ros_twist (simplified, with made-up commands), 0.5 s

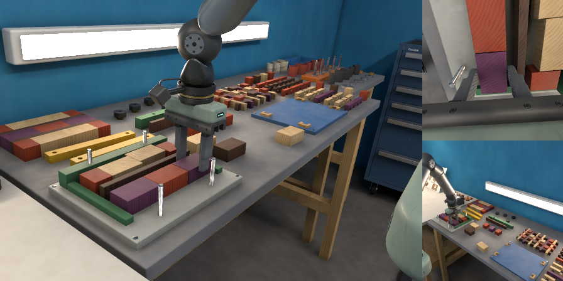R 492 191 48, 0 0 -100, 100 0 0, 47. Base. Camera 100 683 351, 54 -75 -38, -79 -60 7

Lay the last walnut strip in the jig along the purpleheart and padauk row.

twist: {linear: {x: 0.077, y: -0.085, z: 0.039}, angular: {x: 0.00, y: 0.00, z: 0.00}}
gripper: {position: 0.026}
cmd_vel: {linear: {x: 0.000, y: 0.000}, angular: {z: 0.000}}
